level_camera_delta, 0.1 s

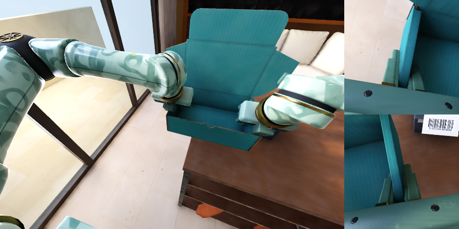R 238 302 256, 16 85 50, 95 -1 -30, 9. L 18 304 341, 17 85 50, 95 -1 -30, 9. Base. Head 16 46. Camera 453, 0 72 70, 100 0 0

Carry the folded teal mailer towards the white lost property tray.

R500501500499500500491 L499501501500500500491 B501494500
